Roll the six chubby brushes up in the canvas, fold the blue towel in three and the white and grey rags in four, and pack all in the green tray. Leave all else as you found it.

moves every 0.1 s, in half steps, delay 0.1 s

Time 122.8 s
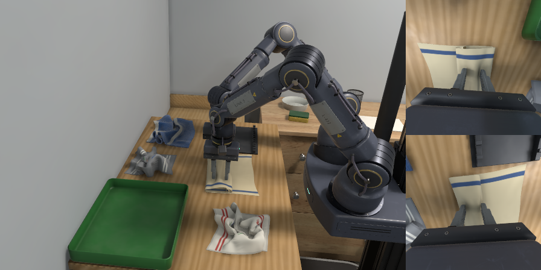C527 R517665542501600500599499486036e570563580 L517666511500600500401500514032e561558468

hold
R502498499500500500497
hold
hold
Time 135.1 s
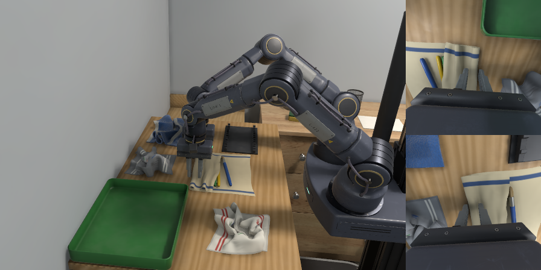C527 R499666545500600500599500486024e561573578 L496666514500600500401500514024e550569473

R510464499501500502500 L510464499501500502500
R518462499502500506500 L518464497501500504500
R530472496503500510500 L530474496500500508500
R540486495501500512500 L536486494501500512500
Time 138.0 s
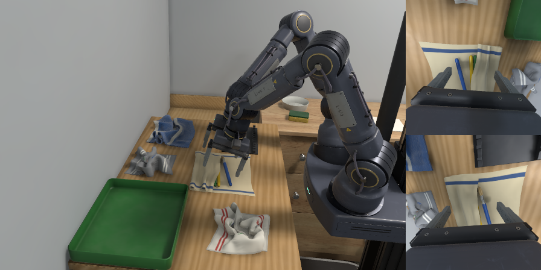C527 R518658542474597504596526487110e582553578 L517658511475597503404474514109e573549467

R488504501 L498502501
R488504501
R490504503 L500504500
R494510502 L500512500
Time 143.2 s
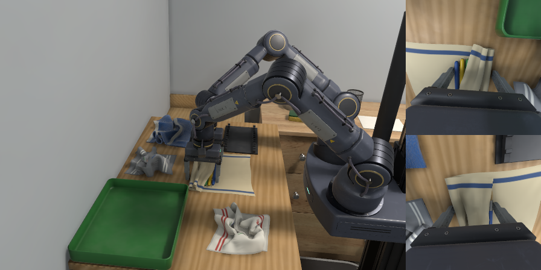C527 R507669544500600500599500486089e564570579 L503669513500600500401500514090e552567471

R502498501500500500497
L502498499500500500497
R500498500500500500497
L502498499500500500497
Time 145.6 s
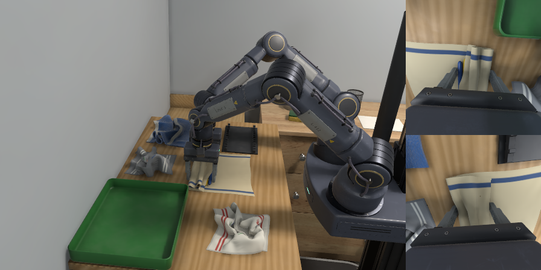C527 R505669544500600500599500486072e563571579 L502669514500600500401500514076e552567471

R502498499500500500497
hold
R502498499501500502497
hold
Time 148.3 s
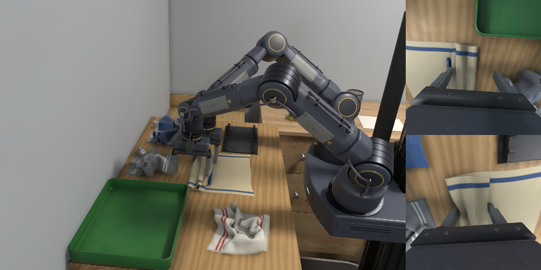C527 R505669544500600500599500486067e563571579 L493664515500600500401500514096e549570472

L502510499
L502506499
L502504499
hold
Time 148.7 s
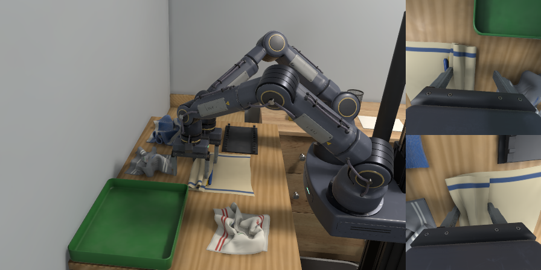C527 R505669544500600500599500486067e563571579 L493667515500600500401500514096e548572473

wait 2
L502500499
hold
L504500499
hold
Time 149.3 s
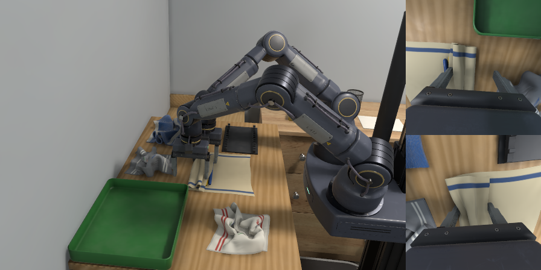C527 R505669544500600500599500486067e563571579 L493667515500600500401500514096e548572473

L508502500
L510502499
L512502499
L510502499
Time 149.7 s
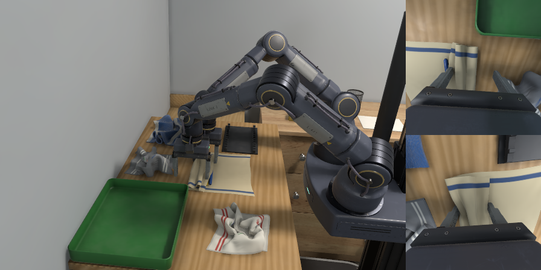C527 R505669544500600500599500486067e563571579 L494667515500600500401500514095e549571472

L510502499
L512502497
L512502497
L512502497
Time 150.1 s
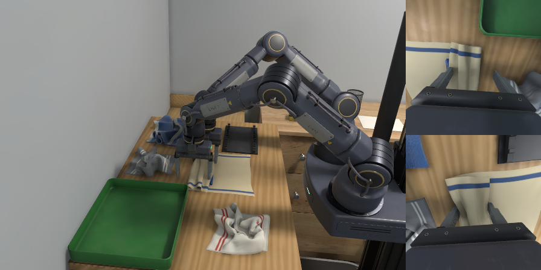C527 R505669544500600500599500486067e563571579 L496667514500600500401500514095e550570472

L512502499
L512502499
L510502499
L510504497
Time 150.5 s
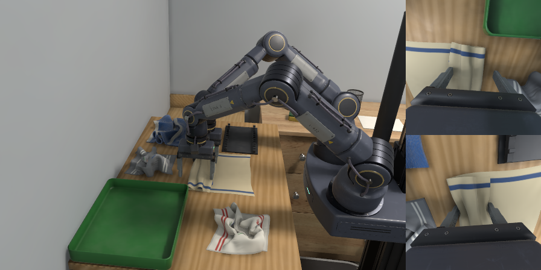C527 R505669544500600500599500486067e563571579 L498667514500600500401500514095e550569471

L510504497
L508506498
L508508498
L508508498
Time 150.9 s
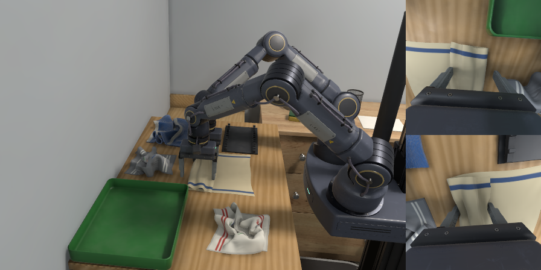C527 R505669544500600500599500486067e563571579 L499667514500600500401500514096e551568471

L506510498
L504506501
R502498501 L504502501
L504502499
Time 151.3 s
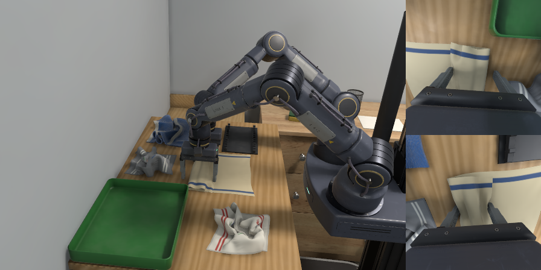C527 R505669544500600500599500486067e563571579 L500669514500600500401500514096e551568471

L504500499
L504500499
hold
hold
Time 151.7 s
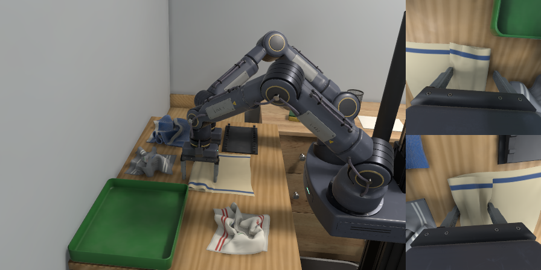C527 R505669544500600500599500486067e563571579 L500669514500600500401500514096e551568471

hold
L502498499500500500497
hold
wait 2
L502500499500500500497
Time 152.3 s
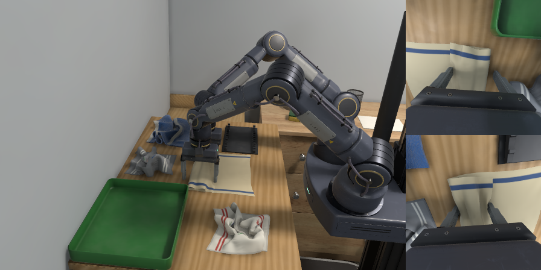C527 R505669544500600500599500486067e563571579 L500669514500600500401500514093e551568471

hold
L502498499500500500497
hold
L502498501500500500497
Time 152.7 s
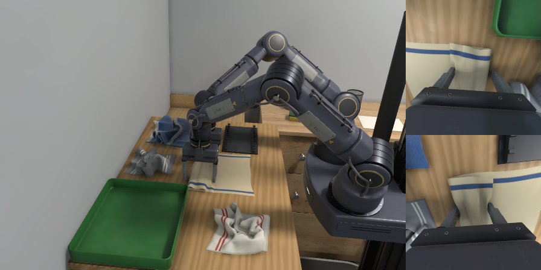C527 R505669544500600500599500486067e563571579 L500670514500600500401500514087e551568471

hold
L502500499500500500497
hold
L502498499500500500497
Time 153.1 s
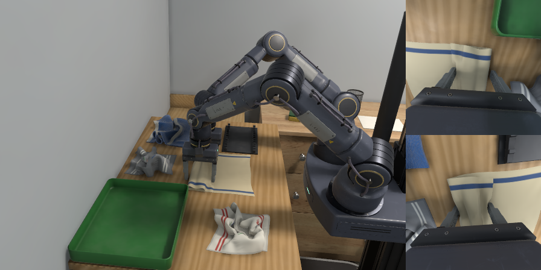C527 R505669544500600500599500486067e563571579 L500670514500600500401500514081e551568471

hold
L504498499
L506498498
L508498498
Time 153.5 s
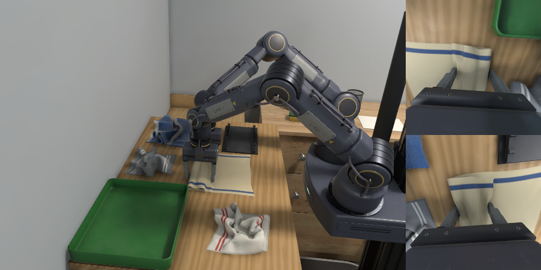C527 R505669544500600500599500486067e563571579 L501669514500600500401500514078e551568471

L508498500
L508500500
L506500500500500500497
L504498499500500500508
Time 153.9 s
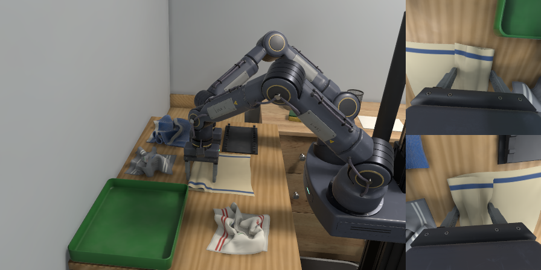C527 R505669544500600500599500486067e563571579 L502670514500600500401500514078e551567471

hold
hold
hold
hold
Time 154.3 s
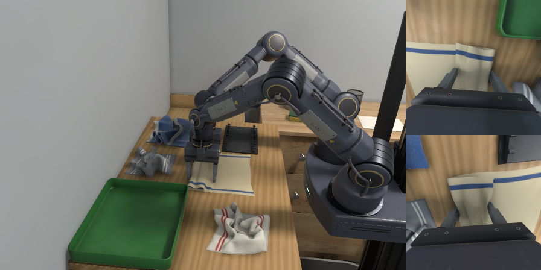C527 R505669544500600500599500486067e563571579 L502669513500600500401500514076e552567471

hold
hold
R502498499500500500528
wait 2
R500498500
hold
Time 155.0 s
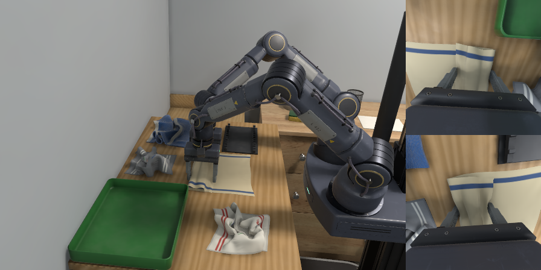C527 R505669544500600500599500486072e563571579 L502669513500600500401500514076e552567471

R502498499
hold
hold
R500496500
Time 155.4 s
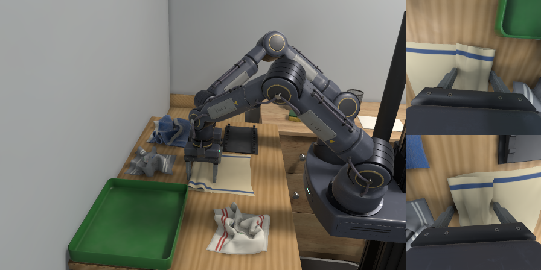C527 R505669544500600500599500486095e563571579 L502669513500600500401500514076e552567471

R500492500
R498486501
R498480501
R496478501
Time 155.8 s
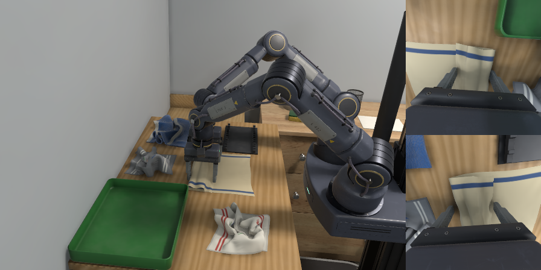C527 R505667544500600500599500486095e564571579 L502669513500600500401500514076e552567471

R494478502
R490482501
R484490502
R482498503
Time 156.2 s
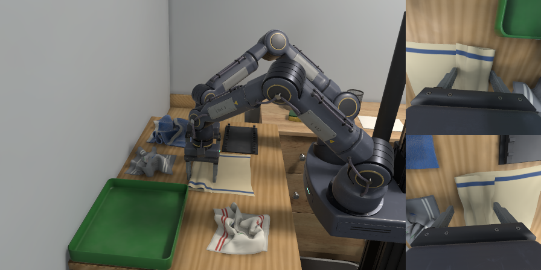C527 R503664544500600500599500486095e564570579 L502669513500600500401500514076e552567471

R478500504
R484504502
R492508500
R498510501
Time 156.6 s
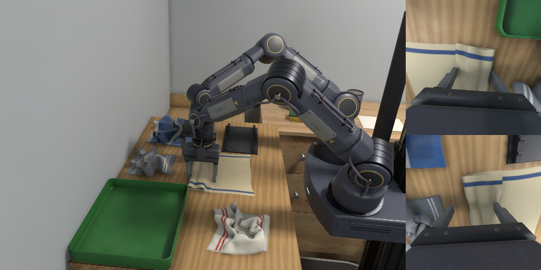C527 R499664545500600500599500486095e562572578 L502669513500600500401500514076e552567471

R500510500
R502508499
R502504499
hold
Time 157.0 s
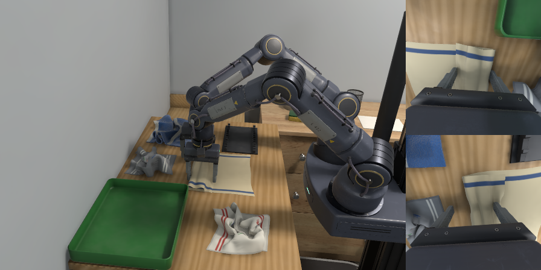C527 R498666545500600500599500486095e561574578 L502669513500600500401500514076e552567471

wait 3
R502500499
hold
R502502501
R504502501
R506502500
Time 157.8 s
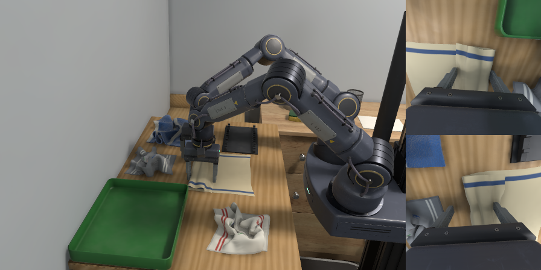C527 R498667545500600500599500486095e561574578 L502669513500600500401500514076e552567471

R508502500
R510502499
R512502499
R510502499
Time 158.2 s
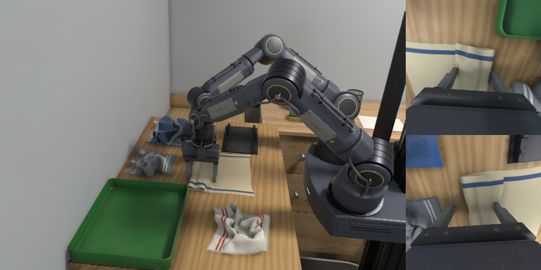C527 R500667545500600500599500486095e562573578 L502669513500600500401500514076e552567471

R510502499
R510504499
R508504500
R506506500
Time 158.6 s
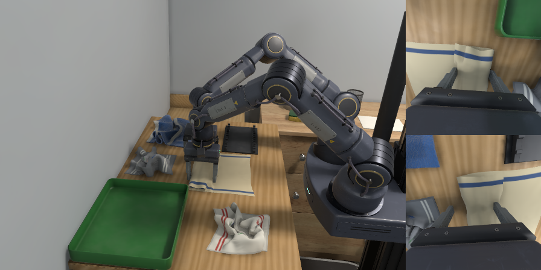C527 R501667544500600500599500486095e562572579 L502669513500600500401500514076e552567471

R506508498
R506508500
R506510500
R506512500
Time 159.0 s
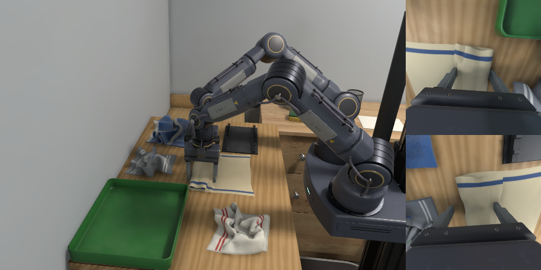C527 R503667544501600500599499486095e562572579 L502669513500600500401500514076e551567471

R506514498
R502512499
R502500499
hold
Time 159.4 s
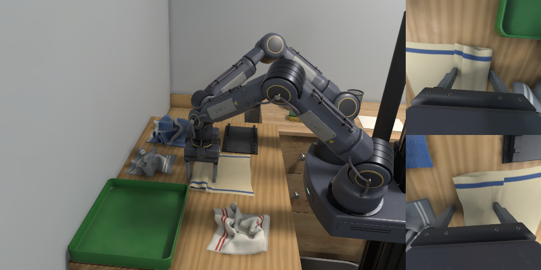C527 R503670544500600500599500486095e562572579 L502670513500600500401500514076e552567471

hold
R502500499
hold
hold
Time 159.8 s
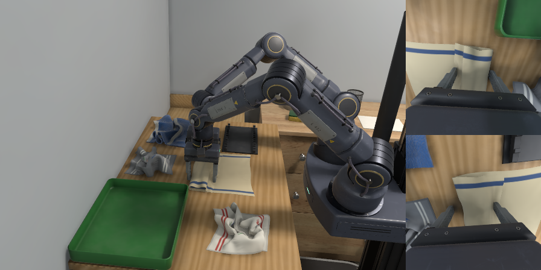C527 R503669544500600500599500486095e562572579 L502669513500600500401500514076e552567471

hold
R502498499500500500496 L502500499500500500496
hold
hold
hold
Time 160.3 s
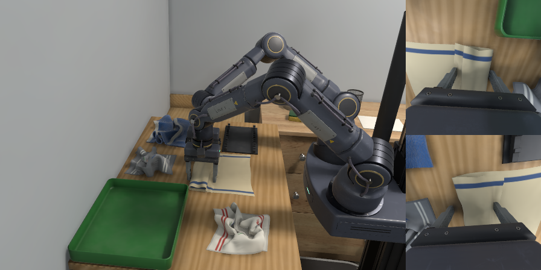C527 R503669544500600500599500486095e562572579 L502670513501600500401501514074e552567471

L500498500501500502496
R502498499500500500496
L502498499500500500496
R502498499500500500496
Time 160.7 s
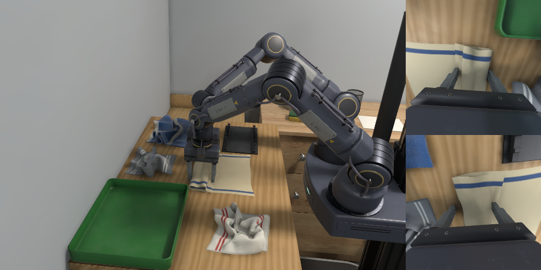C527 R503669544500600500599500486087e562572579 L502669513500600500401500514065e552567471

L502498501500500500496
R502500501500500500496
hold
R502498499500500500496
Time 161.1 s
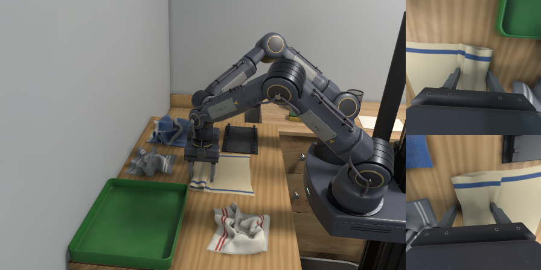C527 R503670544500600500599500486079e562572579 L502669514500600500401500514061e552567471

R502498499
R502498499500500500496
hold
R502498499500500500496
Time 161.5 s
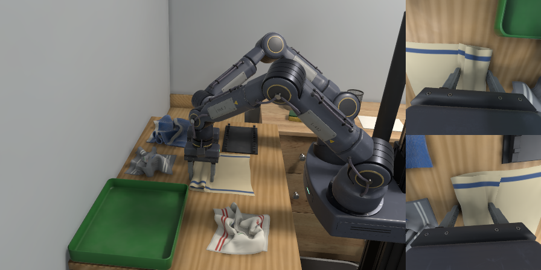C527 R503669544500600500599500486071e562572579 L502669514500600500401500514061e552567471

hold
R502500499500500500496
R502500499500500500492 L502498499500500500492
R502498499500500500492 L500498500
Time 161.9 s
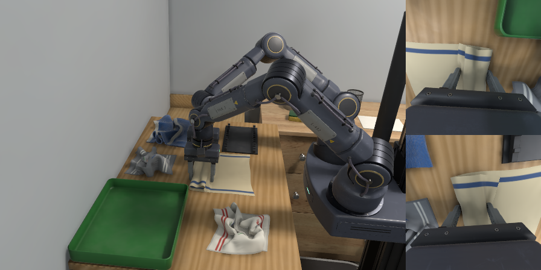C527 R503670544500600500599500486059e562572579 L502669514500600500401500514061e552567471

R500498500500500500492 L498498501
R500498500501500502492 L496500501500500500492
R501498502500500500493 L494500502
R500498500500500500500 L494498500
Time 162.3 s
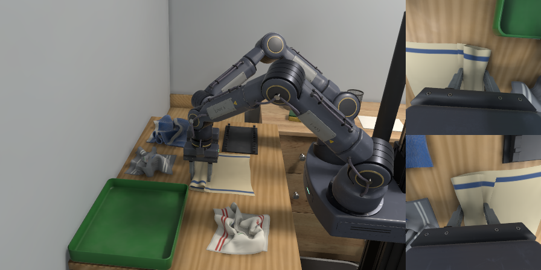C527 R503670544500600500599500486044e562572579 L501670514500600500401500514046e551568471

L494498500
R500498500 L494498500
L494498502
R500498500 L496498501
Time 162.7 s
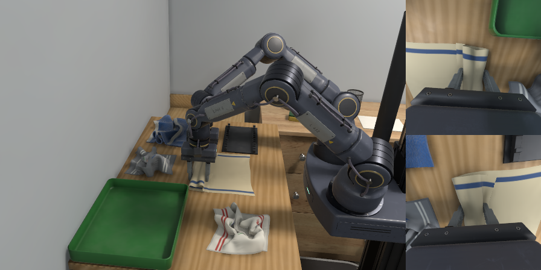C527 R503669544500600500599500486044e562572578 L499669514500600500401500514046e550569471

R500500500500500500503
hold
hold
hold
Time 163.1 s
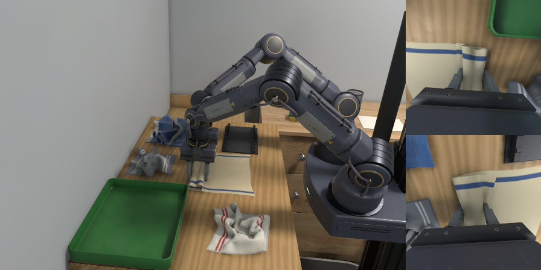C527 R503670544500600500599500486047e562573578 L499669514500600500401500514046e550569471

R502498499501500502497
hold
hold
R500498500500500500492 L500498500500500500492
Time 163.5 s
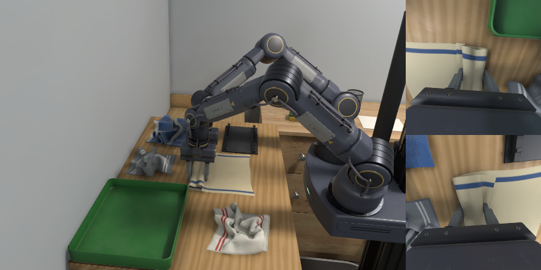C527 R503669544500600500599500486044e562572578 L499669514500600500401500514046e550569472

L498500501
R498500501500500500492 L496500501
R496500501 L494498500
R496498501 L494498500
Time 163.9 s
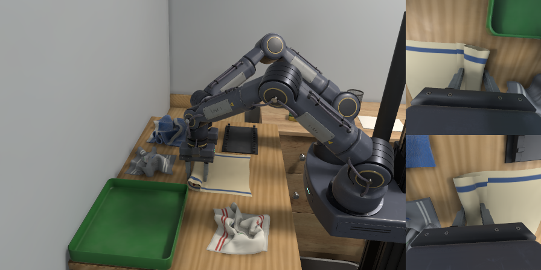C527 R502669544500600500599500486031e562573578 L498670514500600500401500514039e550570472

R498498501 L496498501500500500494
hold
hold
R500498500500500500503
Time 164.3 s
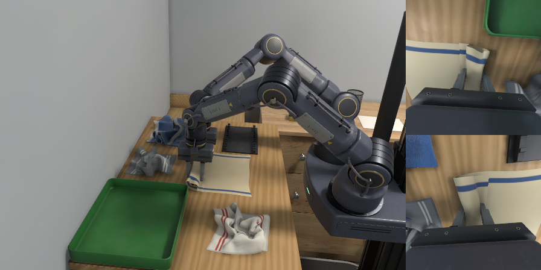C527 R501669544500600500599500486031e561573578 L497669514501600500401501514032e549570472

hold
R502500499
hold
R502498499500502500497
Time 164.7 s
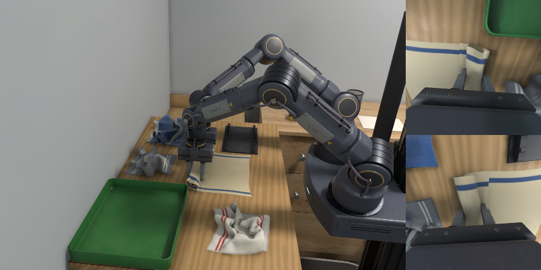C527 R501669544500600500599500486034e561573578 L497669514501600500401501514032e549570472

R502498499
R502498499500500500496
hold
R502498501500500500503
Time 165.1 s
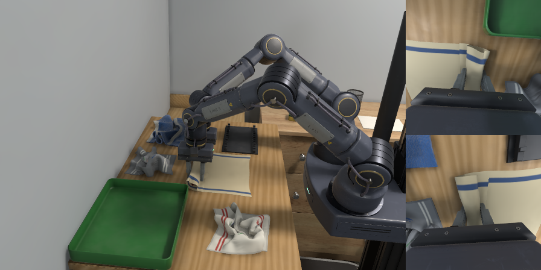C527 R501669544500600500599500486030e561573578 L497669514501600500401500514032e549570472

hold
hold
hold
R502500499500500500497 L502498499501500502497
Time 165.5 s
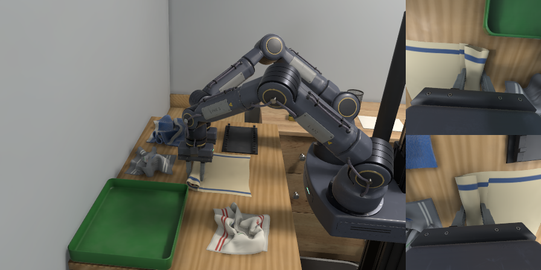C527 R501669545500600500599500485033e561573578 L497669514500600500401500514032e549570472

hold
hold
R500498500
R500498500500500500497 L502500499500500500497
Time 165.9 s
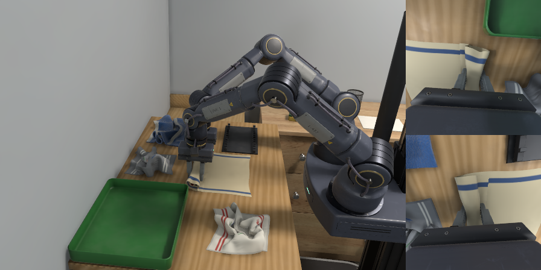C527 R501670545500600500599500485030e561573578 L497669514500600500401500514029e550570472

R502498499
R502498499501500502497 L502498499500500500497
hold
R502498499500500500497
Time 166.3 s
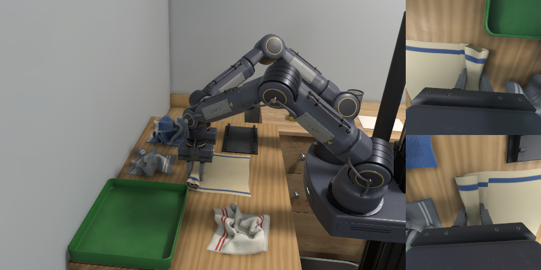C527 R501669545500600500599500486027e561573578 L497669514500600500401500514027e549570472

R500498500 L500498500
hold
hold
hold
